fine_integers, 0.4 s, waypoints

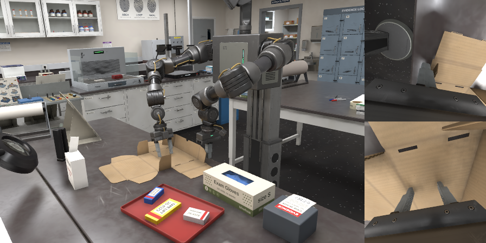R 529 -63 17, -1 26 -97, -100 -5 0, 60. L 400 136 37, 0 0 -100, 100 2 0, 0. Base. Camera 1173 1160 582, -50 -82 -28, -84 53 -4
52927,-6254,1686,-21340,20349,2793,5998,39963,13610,3749,-22029,-22394,-76,0,0,0,0

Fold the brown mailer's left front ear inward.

53008,-6333,994,-21335,20362,2807,6003,44387,11459,6277,-22016,-22386,57,0,1,-1,0
